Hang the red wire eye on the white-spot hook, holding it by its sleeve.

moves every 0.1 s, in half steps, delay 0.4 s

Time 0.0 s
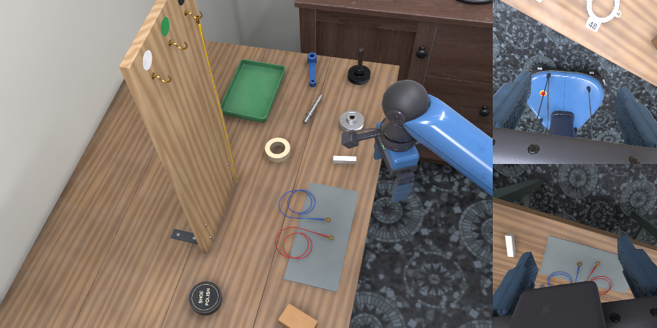C555 R545729395500600500520500402094e609696353 L514729287498600502498498600094e589686257

hold
B497498500
B489492500
B480485500
B473480500
B471479499
B475482499
B484488500
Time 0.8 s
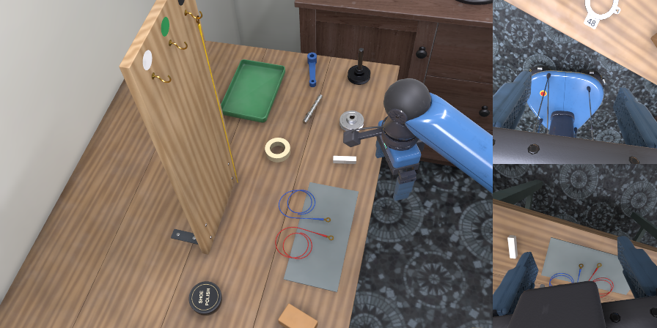C555 R547729396500600501520501402094e611696355 L516730289498600503497497600094e591686259

hold
hold
hold
hold
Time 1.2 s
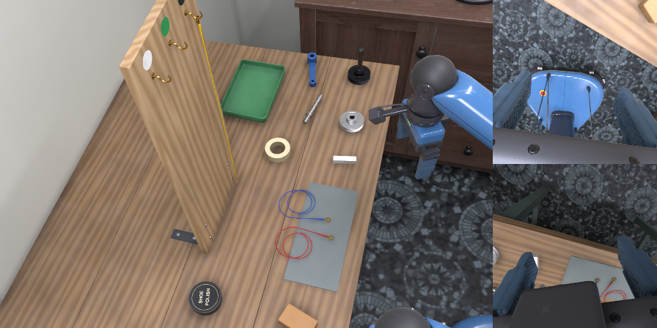C555 R560729408499600500520500402094e621696365 L529728301497600502498498600094e601686269

hold
hold
hold
hold
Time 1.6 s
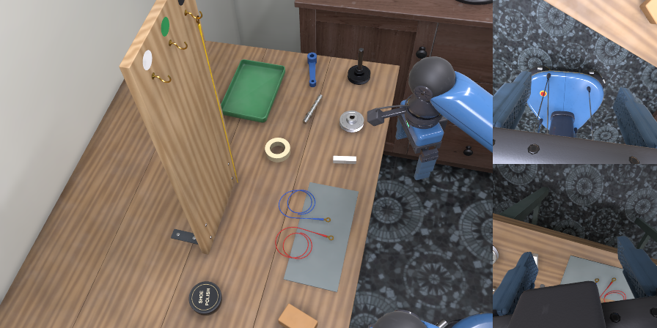C555 R557729406500600501520501402094e622696366 L527730299498600503497497600094e602686270

hold
hold
R490500492501486502500
R480500489502470506491
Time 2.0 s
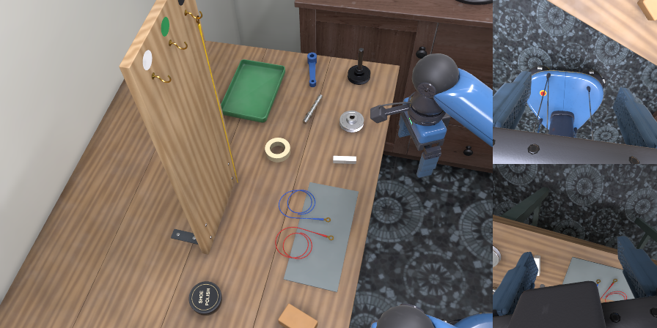C555 R559729408499600500520500402094e623696366 L529729301497600502498498600094e602686270

R469500480504456509500
R459502473507444510481
R453506467509438509500
R449508465511436509489 L499500498
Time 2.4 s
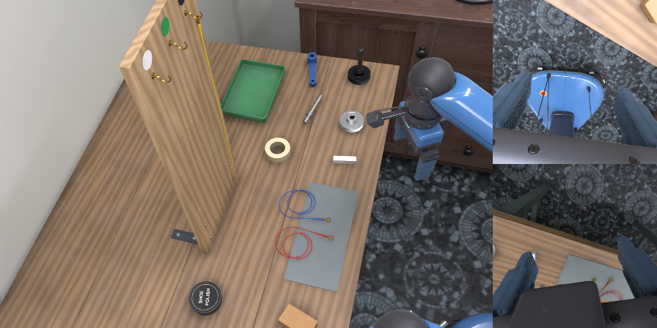C555 R557729406499600501528501404094e622696366 L528730300498600502498498600094e602686270

R449508465511436509500
R454510466513438508488
R456514468513438508500
R456516468515438507489
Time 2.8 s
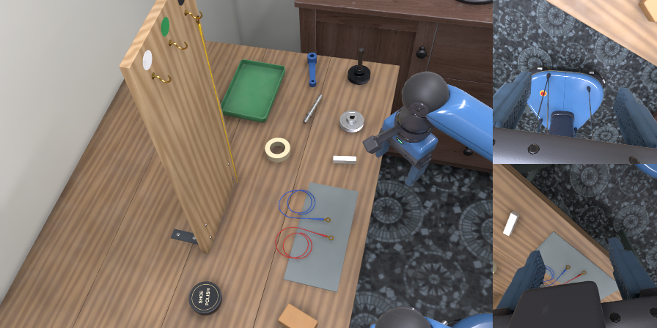C555 R548730400491600504565509424068e622696365 L528729300498600502498498600094e602686270

R456518468517438507500
R457520469517438507491
R458522471519440506500
R459524473521440505493
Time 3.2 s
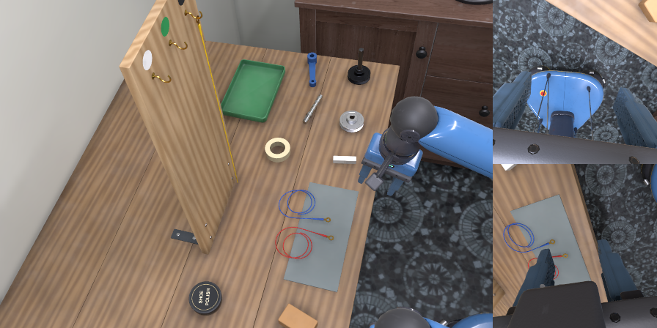C555 R536734392481598508593520470041e621696364 L528729300498600502498498600094e602686270

R461528476522440504500
R464532479522440504500
R466534482524442503500
R468536486527442503500
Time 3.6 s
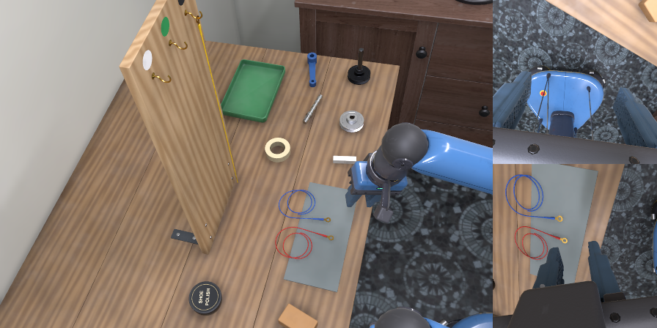C555 R528738386473596511596525513025e621696364 L528729300498600502498498600094e602686270

R470538489527442503500
R474540491528444502497
R479538495526450502500
R484534499520460501500
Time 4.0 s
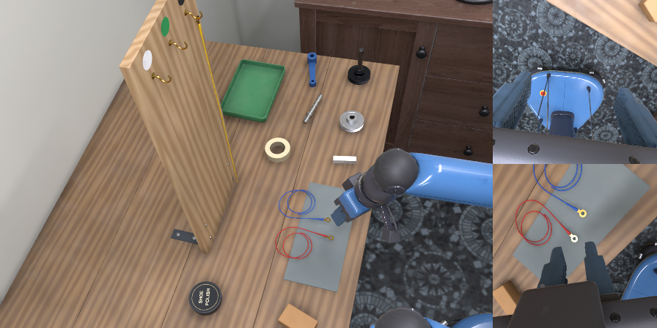C555 R520745381465593515579520558025e619695363 L528729300498600502498498600094e602686270

R488526501517470500500
R492518503513480501500
R497508502506490501500
hold
